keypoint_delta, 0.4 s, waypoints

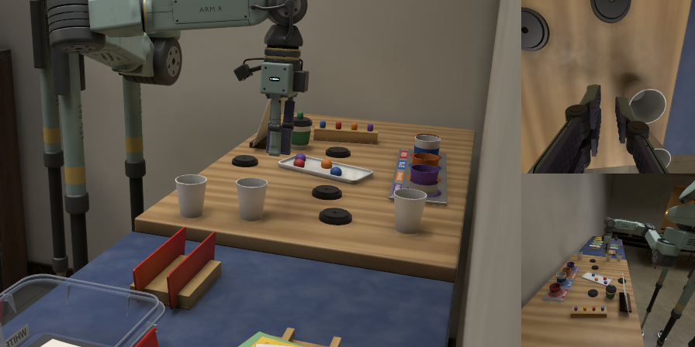R 38 325 1196, -3 99 -11, -29 -11 -95, 15. Base. Camera 445, 1 30 95, 100 -3 0

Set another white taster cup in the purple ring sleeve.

R467524472497500499497500500 B500500500
